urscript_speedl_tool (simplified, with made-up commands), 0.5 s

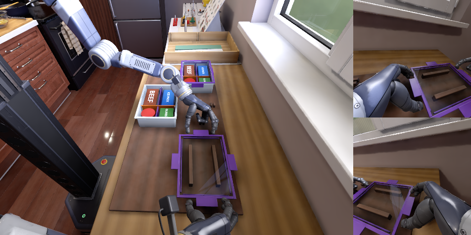R 67 471 143, 3 71 70, 100 0 -4, 75, tips 15 1 125, 24 91 125, 6 92 125, -10 40 66, -22 39 60. L 74 473 397, -3 71 -70, -100 -1 4, 75, tips 15 -2 124, 23 -92 126, 6 -92 125, -10 -40 66, -21 -39 59. Base. Camera 513, -2 71 70, 100 3 0

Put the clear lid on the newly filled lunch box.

right: speedl(in_tool([0.000, 0.000, 0.000, 0.00, 0.00, 0.00]), a=5)
right: rq_move(117)
right: set_thumb([0.000, 0.018, 0.000])
right: set_index([0.002, -0.027, -0.001])
right: set_middle([0.000, -0.027, 0.000])
right: set_ring([0.000, 0.000, 0.000])
right: set_little([0.000, 0.000, 0.000])
left: speedl(in_tool([-0.001, 0.000, 0.000, 0.00, 0.00, 0.00]), a=5)
left: rq_move(121)
left: set_thumb([0.000, -0.026, 0.001])
left: set_index([0.000, 0.023, 0.002])
left: set_middle([0.000, 0.027, 0.001])
left: set_ring([0.000, 0.000, 0.000])
left: set_little([0.000, 0.000, 0.000])
set_base([0.000, 0.000, 0.000])
